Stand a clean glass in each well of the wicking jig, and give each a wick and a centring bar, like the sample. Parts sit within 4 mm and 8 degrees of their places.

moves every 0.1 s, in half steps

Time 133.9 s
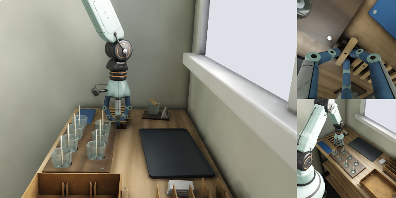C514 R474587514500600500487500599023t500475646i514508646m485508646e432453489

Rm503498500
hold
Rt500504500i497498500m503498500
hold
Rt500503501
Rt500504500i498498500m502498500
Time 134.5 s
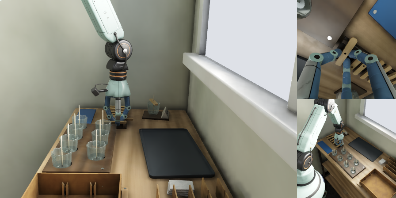C514 R474587514500600500487500599015t500479648i511507647m489507647e432453489

Rt500505499m502497500
Rt500507498i498497500
Rt500507497i498496500m502496500
Ri497495499m503495499
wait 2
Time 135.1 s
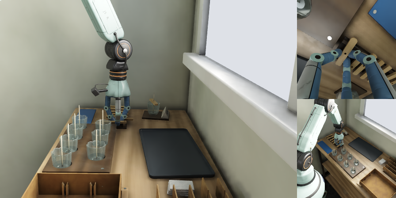C514 R474587514500600500487500599013t500480648i510506648m490506648e432453489

R500496500t500501499i500499500m500499500
R500488500
R499466498
R497444495i500500499
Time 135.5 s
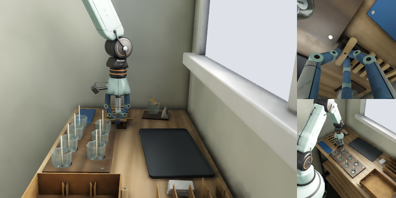C514 R474584514500600500487500599015t500478648i510507649m490507649e430450488

R494426483
R490420465m500500499
R483432442
R477446422500502500500
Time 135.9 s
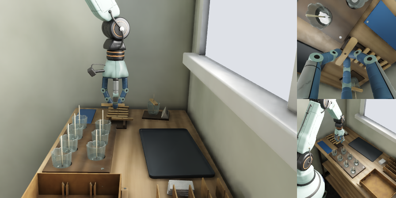C514 R472568506500600500487500599015t500478648i510507648m490507648e422438480

R473466409498504501500
R470480403499504503500
R470488399
R469490397500504500500
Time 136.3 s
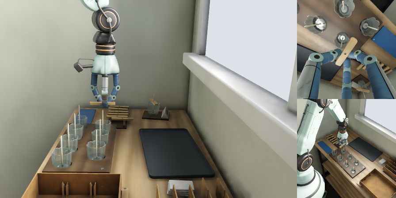C514 R466562485500600501490499599015t500479647i510507648m490507648e416430469

R469490397
R468490398498502501500
R469488397498504501500
R469488397
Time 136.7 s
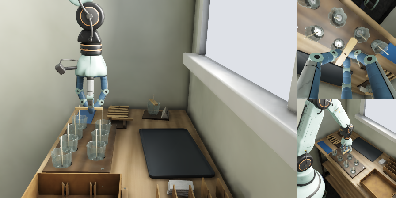C514 R459560463500600501492499600015t500479647i510507648m490507648e410425459

R469490397498502501500
R469492400498502501500
R470496403498504501500
R474502410
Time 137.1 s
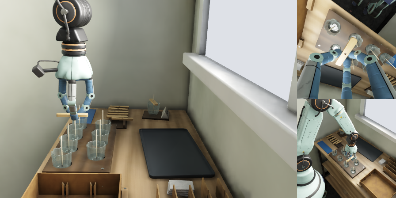C514 R452558441500600501494499600015t500479647i510507648m490507648e405423451

R482512431
R488520457498502501500
R494514483
hold
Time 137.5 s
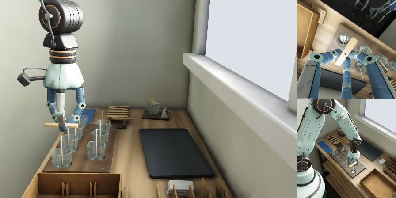C514 R449561431500600501496499600015t500479647i510507648m490507648e407424447

R500500500
hold
R501502497
R500510496
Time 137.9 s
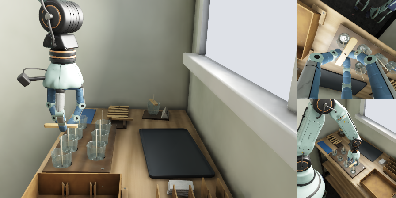C514 R449561431500600500496500600015t500479647i510507648m490507648e407424447

R500516491
R501518493
R502516495
R501510497
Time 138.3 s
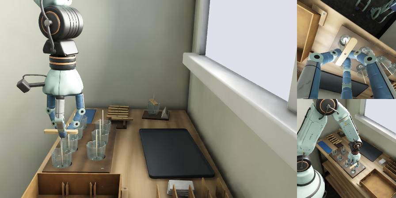C514 R449565429500600500496500600015t500479647i510507648m490507648e410426445

hold
hold
hold
R499506503
R499514503
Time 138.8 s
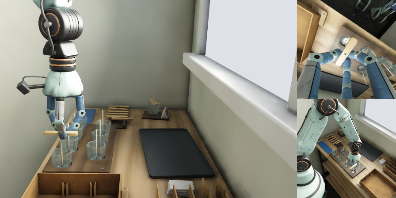C514 R449566429500600500496500600015t500479647i510507648m490507648e411427445

R499518503
R500520500
R500526500
R501530502
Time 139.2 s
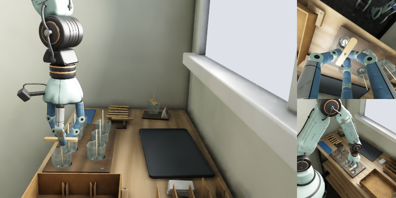C514 R449570429500600500496500600015t500479647i510507648m490507648e414429444

R501526502
R500520500
hold
R500504500
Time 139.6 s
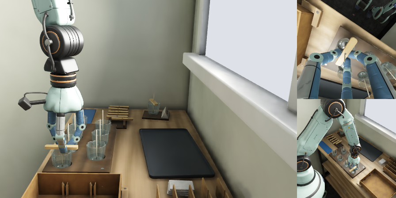C514 R449575430500600500496500600015t500479647i510507648m490507648e418432443

hold
R500500500
Rt500498500i502501500m498501500
hold
